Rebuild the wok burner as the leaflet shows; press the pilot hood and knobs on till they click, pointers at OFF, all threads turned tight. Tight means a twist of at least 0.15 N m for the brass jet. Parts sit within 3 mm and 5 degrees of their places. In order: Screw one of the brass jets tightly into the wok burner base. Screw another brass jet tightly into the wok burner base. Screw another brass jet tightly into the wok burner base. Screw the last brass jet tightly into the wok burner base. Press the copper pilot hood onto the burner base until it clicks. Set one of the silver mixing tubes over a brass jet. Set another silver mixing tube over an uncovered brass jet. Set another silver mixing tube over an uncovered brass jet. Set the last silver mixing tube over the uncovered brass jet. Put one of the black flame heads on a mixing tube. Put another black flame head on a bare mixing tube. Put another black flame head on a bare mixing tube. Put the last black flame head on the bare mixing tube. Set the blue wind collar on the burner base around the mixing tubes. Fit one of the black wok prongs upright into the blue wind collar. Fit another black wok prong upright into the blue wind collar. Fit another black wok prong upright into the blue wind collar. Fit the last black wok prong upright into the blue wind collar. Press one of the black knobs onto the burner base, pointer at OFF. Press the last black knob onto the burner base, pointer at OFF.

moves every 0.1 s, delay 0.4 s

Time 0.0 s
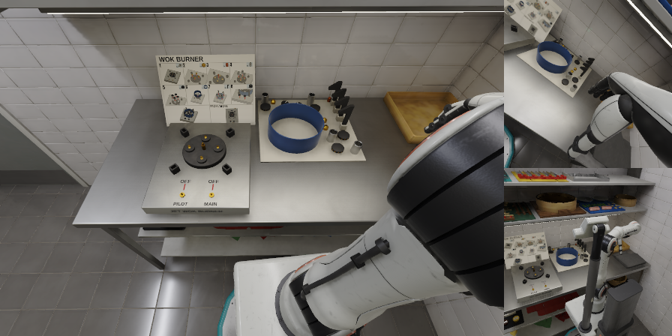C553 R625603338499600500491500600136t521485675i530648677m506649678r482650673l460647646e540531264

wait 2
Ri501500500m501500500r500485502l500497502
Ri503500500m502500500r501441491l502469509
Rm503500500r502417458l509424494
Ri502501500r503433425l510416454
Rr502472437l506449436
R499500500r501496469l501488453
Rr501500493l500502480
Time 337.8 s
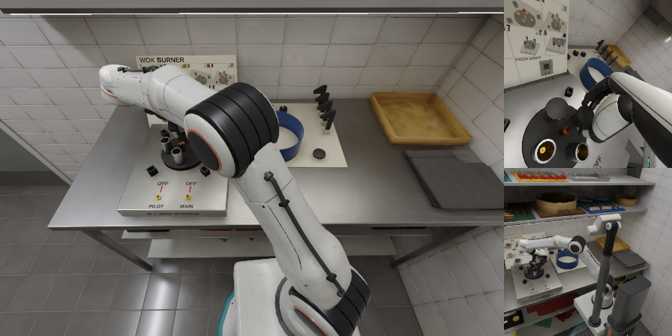C553 R449642389501600500589499546043t521533677i534597678m508598678r486561579l469560572e495552301

R501497499t500499500i500501500m500501500
Rt500499500m500501500
R501497499t500499500i500502500m500502500
Rt500498500i500502500m500502500
Rt500495500i500507500m500505500r500499502l500499502
Rt500494500i500508500m500507500l500500504
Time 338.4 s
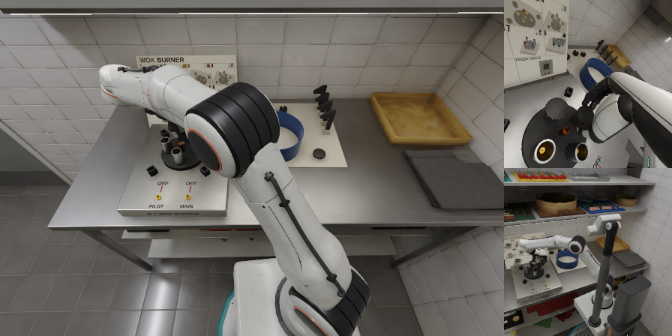C553 R450642389501600500589499546046t521531677i534598678m508599678r486561579l469560572e496552301

Rt500497500r500497508l500498505
Rr500498505l501497508
R502496499t500498500i500503500m500503500r500496506
R502490499t500496500i500504500m500504500r500497505l501498504
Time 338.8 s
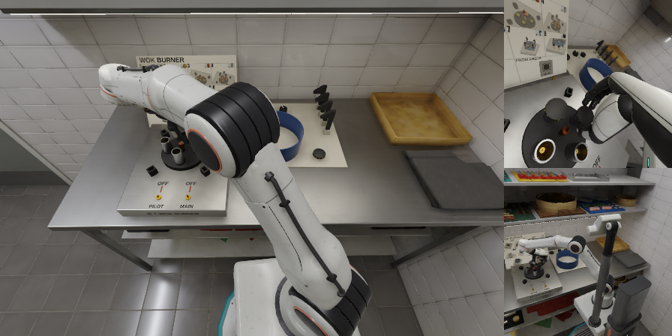C553 R449642389501600500589499546052t521528677i534601678m508602678r486561580l469559573e496552301

R506483500t500497500l501500502
R514478500500501500500r500500503l501500502
R527480501500503500500r500501502
R545489502500505500500
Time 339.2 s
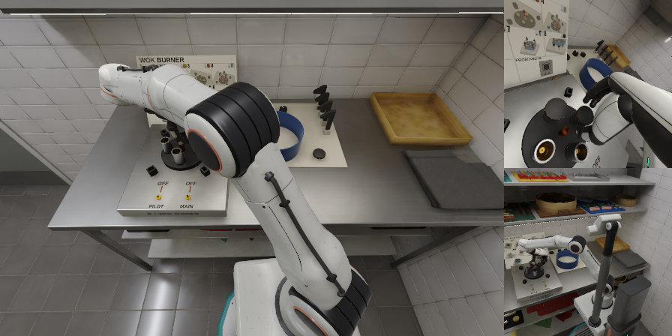C553 R450641389501600500589499546062t521525677i534608678m509608678r486557587l469556581e496552301

R558499503500507500500r500501502
R562503503500507500500
R563503503500507500500
R562503502500508500500
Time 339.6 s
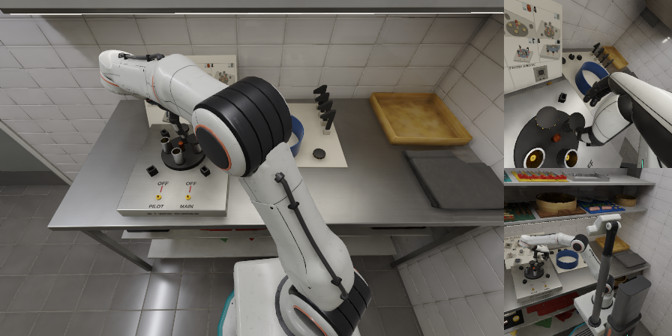C553 R455634389501600500590499544068t521522677i534611678m509611678r486556592l470556584e500548299

R563504503500508499500
R563504503499507498500
R563504503500507499500
R563504503500508499500
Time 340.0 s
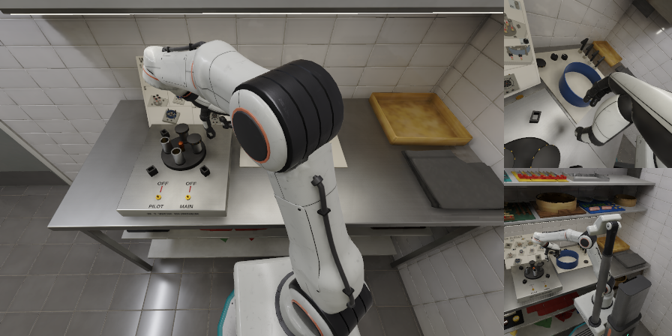C553 R481634391499600500594501535068t521522677i534611678m509611678r486556594l470556584e512541296

R563504503500508499500
R562504503500507498500
R563505503500507498500
R563505503500507499500
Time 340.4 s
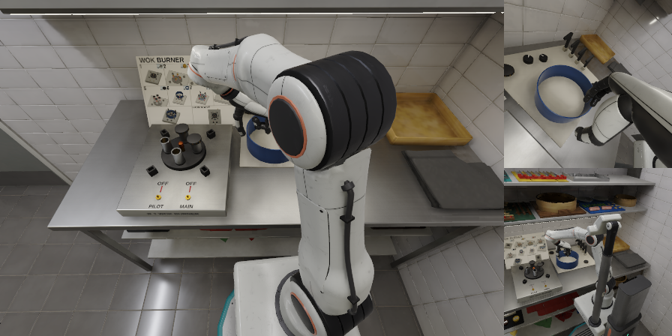C553 R508637393499600500597501525068t521522677i534611678m509611678r486556594l470556584e522538293

R562505504501507499500
R561509503501507498500
R557518503500507498500
R548530503500506499500
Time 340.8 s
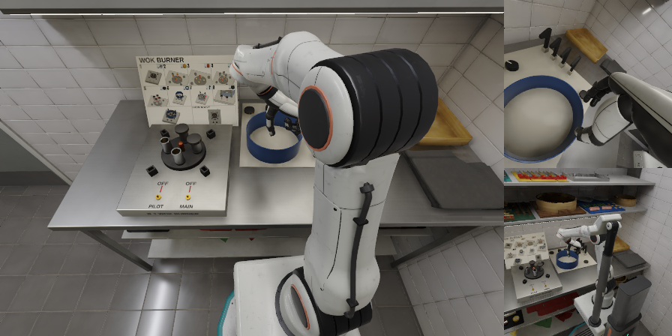C553 R535639394499600499599501514068t521522677i534611678m509611678r486556594l470556584e529537293

R536539502501504499500
R521541500501503498500
R510535500
R503525500
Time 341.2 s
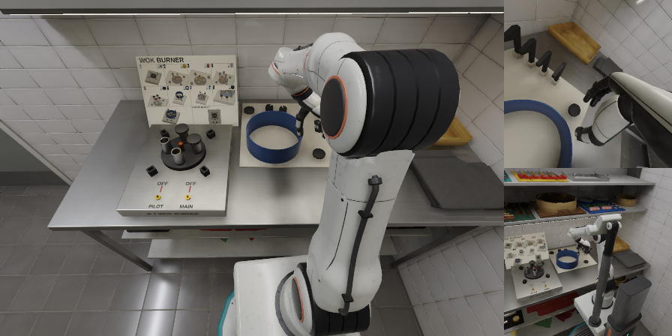C553 R560644396499600499600501504068t521522677i534611678m509611678r486556594l470556584e535538296

R500514500
R499506499
hold
hold
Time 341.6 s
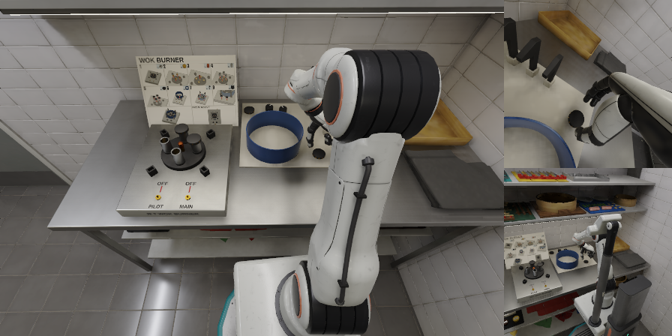C553 R571660396499600499600501499068t521522677i534611678m509611678r486556594l470556584e538542304

hold
hold
hold
R499499499
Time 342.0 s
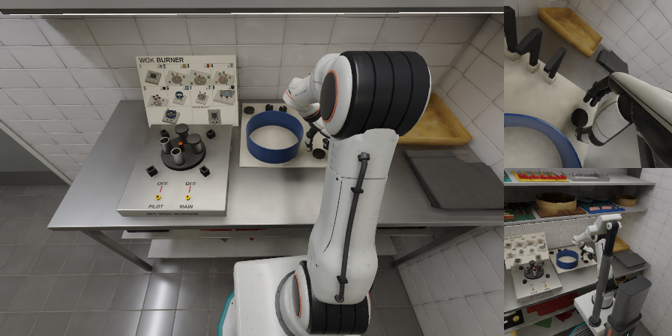C553 R571665396500600499600500499068t521522677i534611678m509611678r486556594l470556584e538543306

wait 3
R500503500t500505500i499494500m500495500
R500507500
R500511499500500501500t500505500i500494500m500495500
R501513498t500504500i500494500m500495500
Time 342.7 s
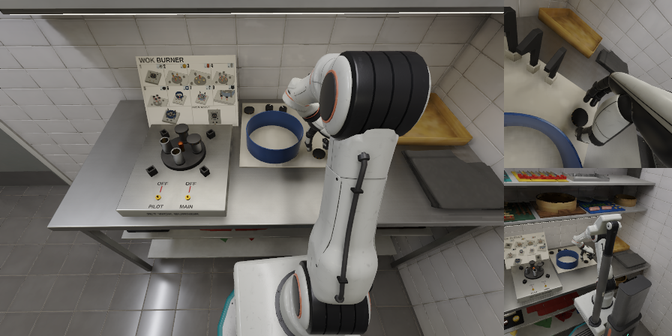C553 R571664396500600499600500499068t521522677i534611678m509611678r486556594l470556584e538543306

R501512499t500504500i500494500m500495500
R500508499t500504500i500494500m500495500
R500504499t500504500i500494500m500495500
Rt500504500i500499500m500495500
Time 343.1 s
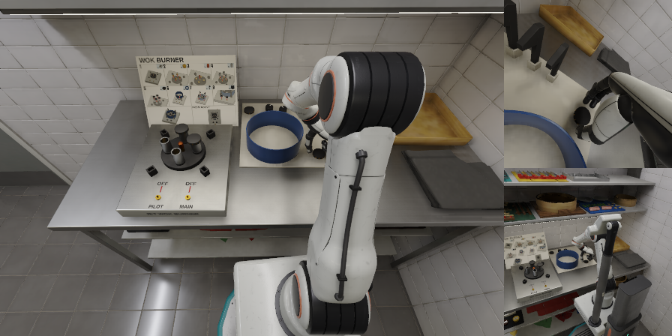C553 R571668396499600499600501499056t521527677i534604678m508606678r486556594l470556584e538544308

Rt500500499m500499500
Rt500506499i500495499m500498499r500501499l500500499
Rt501511498i499492498m500496498r500500496l500500496
Rt501516498i499490498m500493498r500500496l501500496
